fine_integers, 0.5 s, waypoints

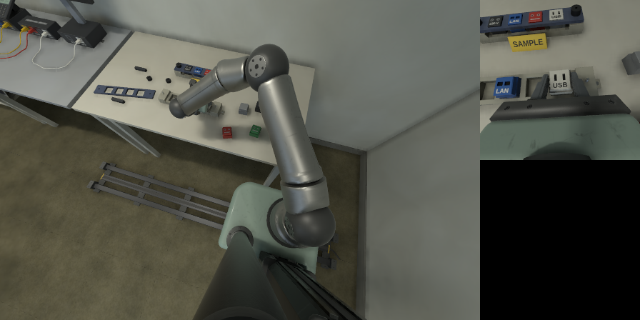R 467 495 54, 75 0 -67, 1 -100 0, 44. Base. Camera -14 166 687, 35 11 -93, 29 -96 0
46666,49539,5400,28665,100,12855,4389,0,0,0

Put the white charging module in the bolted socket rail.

46585,49503,3885,28686,140,12850,3389,-1,16,0
